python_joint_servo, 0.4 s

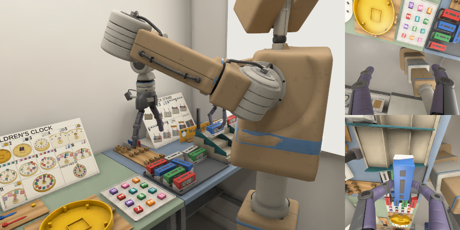R joints 98 74 -108 108 -64 5 -40, 354 -403 190, 14 24 -96, -96 28 -7, 34, tips 0 -25 145, 0 25 146. L joints 118 23 -100 105 -84 25 -99, 368 179 339, 0 0 -100, 0 -100 0, 126, tips 0 75 146, 0 -74 147. Torso joints 667. Base. Camera -98 811 636, 49 -83 -29, -87 -50 -3
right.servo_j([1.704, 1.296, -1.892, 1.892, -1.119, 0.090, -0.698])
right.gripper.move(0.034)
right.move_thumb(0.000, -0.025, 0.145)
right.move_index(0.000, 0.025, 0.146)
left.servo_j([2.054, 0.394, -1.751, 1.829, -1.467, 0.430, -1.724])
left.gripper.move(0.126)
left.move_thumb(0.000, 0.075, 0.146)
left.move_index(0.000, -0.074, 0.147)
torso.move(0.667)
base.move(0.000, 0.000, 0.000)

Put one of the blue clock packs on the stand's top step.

right.servo_j([1.710, 1.157, -1.923, 1.442, -1.119, 0.250, -0.977])
right.gripper.move(0.019)
right.move_thumb(0.000, -0.014, 0.142)
right.move_index(0.000, 0.008, 0.141)
left.servo_j([2.053, 0.396, -1.751, 1.834, -1.466, 0.428, -1.721])
